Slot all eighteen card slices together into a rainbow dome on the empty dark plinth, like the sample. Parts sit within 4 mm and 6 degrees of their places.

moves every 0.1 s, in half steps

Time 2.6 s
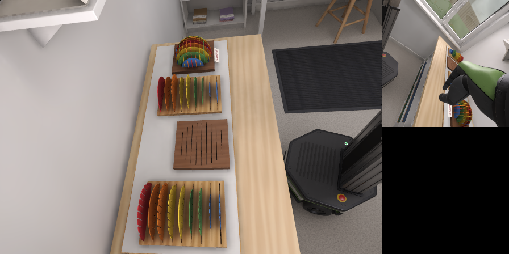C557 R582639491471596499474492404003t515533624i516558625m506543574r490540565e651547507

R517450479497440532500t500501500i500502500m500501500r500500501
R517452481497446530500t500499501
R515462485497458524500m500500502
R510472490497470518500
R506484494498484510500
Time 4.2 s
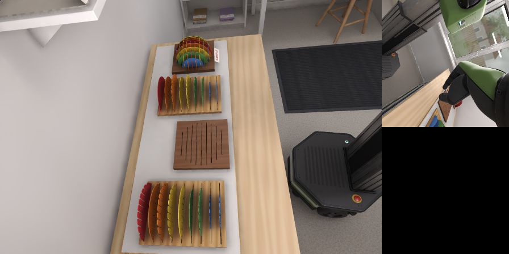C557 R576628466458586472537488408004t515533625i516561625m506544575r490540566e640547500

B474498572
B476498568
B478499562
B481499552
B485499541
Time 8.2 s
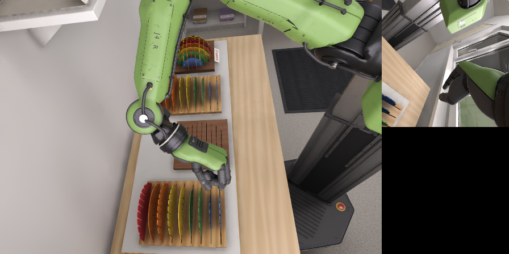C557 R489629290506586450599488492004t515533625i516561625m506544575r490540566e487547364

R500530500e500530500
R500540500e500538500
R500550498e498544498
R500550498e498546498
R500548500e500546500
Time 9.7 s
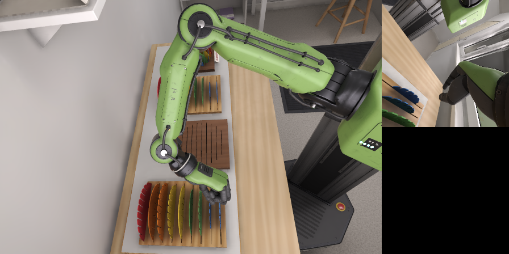C557 R489665290506586450599488492004t515533625i516561625m506544575r490540566e487583364

R500540498e500542500
R500532500e502540502
R500520500e502526502
R500508500e500512500
hold
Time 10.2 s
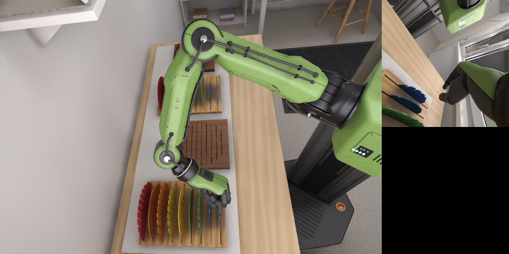C557 R489672290506586450599488492004t515533625i516561625m506544575r490540566e487591364

hold
R500516504
R498534508502500498500
R499552514504502496500
R499564520504502496500
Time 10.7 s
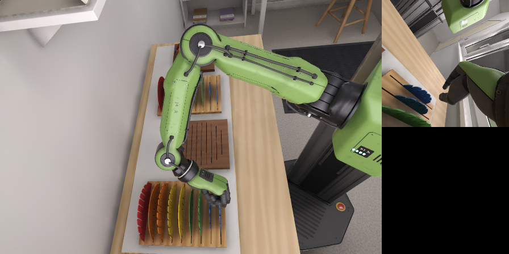C557 R489679291507587451599487491004t515533625i516561625m506544575r490540566e486594363

R501562518502502498500
R500550512500502502500
R502536506500502504500
R502526502502502504500
R500514500
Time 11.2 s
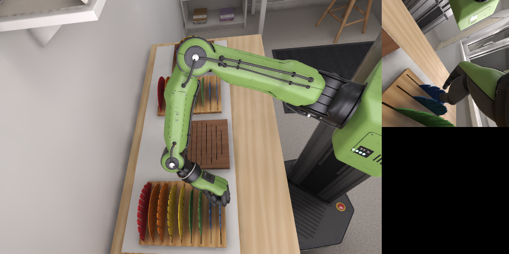C557 R489691294506587451599488489004t515533625i516561625m506544575r490540566e483600363

R500506498500500502500
hold
Rt500505500i500498501
Rt500506500i500497501
Rt500506500i500495500
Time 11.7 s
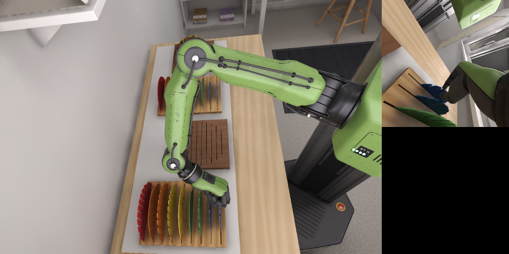C557 R489692294505587451599489489000t515536625i516559626m506544575r490540566e483600362

Rt500505500i501493500
Rt500505500i501494500
Rt500503499
R500500500t500507497i501493497m500500498r500500498
Rm500500497r500500497
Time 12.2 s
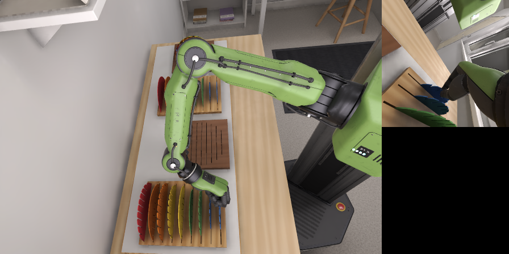C557 R489692294505587451599489489000t515540625i517554626m506544574r490540566e483600362

Rt501509498i501493498m500500497r500500497
Rt501508498i501493498m500500497r500500497
R500490500i501492497m500500497r500500497e500492500
R500474500i501492497m500500497e500476500
R502460500m500500497r500501498e500462500
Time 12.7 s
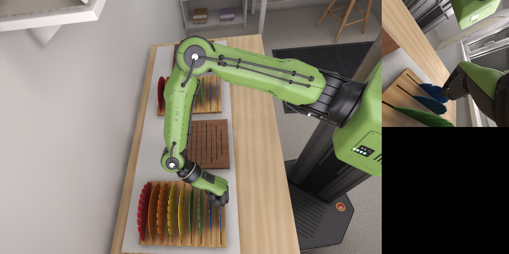C557 R489689294505587451599488489000t515542624i516554626m506544569r490540561e483597362

R502450500e500454500
R502444500e502452502
R500448500e502452502
R500452502e500456500
R500462502e498458500
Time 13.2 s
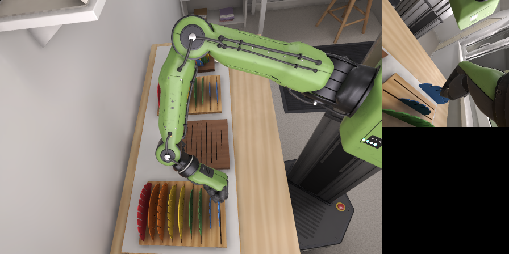C557 R489677294506587451599488489000t515542624i516554626m506544567r490541560e483584362

R500476502e498468500
hold
hold
hold
hold
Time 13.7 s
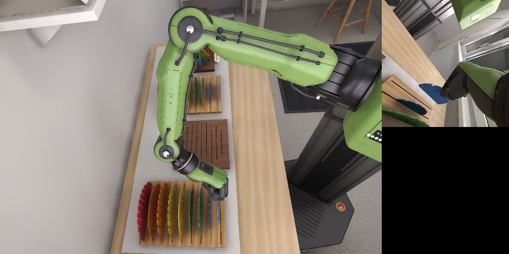C557 R489673294505587451599488489000t515542624i516554626m506544567r490541560e483581362

hold
B500500498
B500500490
B500500476
B500500461
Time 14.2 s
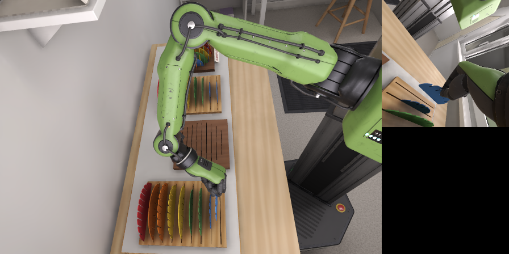C557 R488673298503587451598488486000t515542624i516554626m506544567r490541560e484581366

B500500449
B500500440
R500500502500502500500 B500500432
B500500427
B501500425
